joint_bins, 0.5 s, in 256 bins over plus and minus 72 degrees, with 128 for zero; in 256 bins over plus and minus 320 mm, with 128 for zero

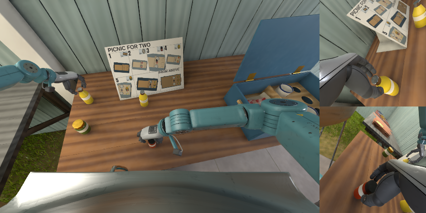R joints 59 25 -97 114 43 -48 14, 281 38 76, 0 0 -100, 12 99 0, 50, tips 16 15 124, 21 79 125, 4 81 125. L joints 79 59 -103 63 124 -33 -45, 553 437 119, 0 0 -100, -88 48 0, 40, tips 15 -19 125, 21 -74 125, 4 -74 125. Torso joints 386. Base. Head 0 57. Camera 113 0 628, 54 0 -84, 0 -100 0

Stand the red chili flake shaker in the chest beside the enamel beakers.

128 128 128 127 128 129 128 115 128 129 128 128 127 128 128 126 128 127 128 129 127 128 128 127 83 128 127 128 128 130 128 128 130 128 128 128 128 128 128 128
